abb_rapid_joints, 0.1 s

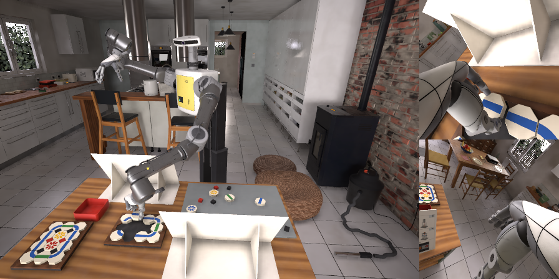R joints 95 59 -48 108 -101 102 -114, 550 -119 1444, 0 0 -100, 100 0 0, 104, tips 9 -10 133, 25 112 135, 7 113 135, -11 113 131. L joints 41 42 -28 46 96 -79 -92, 653 418 900, 0 -8 -100, -14 99 -8, 31, tips 13 -17 134, 16 -81 135, 7 -48 67, -11 -46 61. Torso joints 915. Base. Camera 893 1291 1609, -56 -74 -37, -80 60 1
T_ROB_R: MoveAbsJ [94.6,59.0,-48.2,107.5,-101.4,102.0,-114.4], vmax, fine, tool0;
T_ROB_R: g_MoveTo 103.7;
T_ROB_R: Set_thumb [8.8,-10.0,133.1];
T_ROB_R: Set_index [24.9,112.2,134.9];
T_ROB_R: Set_middle [6.5,112.7,135.3];
T_ROB_R: Set_ring [-11.4,113.1,131.4];
T_ROB_L: MoveAbsJ [41.0,42.3,-28.0,45.6,96.4,-79.3,-92.3], vmax, fine, tool0;
T_ROB_L: g_MoveTo 31.2;
T_ROB_L: Set_thumb [13.1,-17.2,133.9];
T_ROB_L: Set_index [16.5,-80.8,135.2];
T_ROB_L: Set_middle [7.1,-48.4,67.4];
T_ROB_L: Set_ring [-10.7,-46.1,60.5];
Set_torso [914.9];
Set_base [0.0,0.0,0.0];

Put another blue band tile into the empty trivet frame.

T_ROB_L: MoveAbsJ [41.2,42.0,-27.5,44.0,96.9,-79.3,-93.4], vmax, fine, tool0;
T_ROB_L: g_MoveTo 15.9;
T_ROB_L: Set_thumb [13.0,-26.2,132.9];
T_ROB_L: Set_index [16.8,-72.7,133.7];
T_ROB_L: Set_middle [7.1,-48.5,67.3];
T_ROB_L: Set_ring [-10.7,-46.2,60.5];
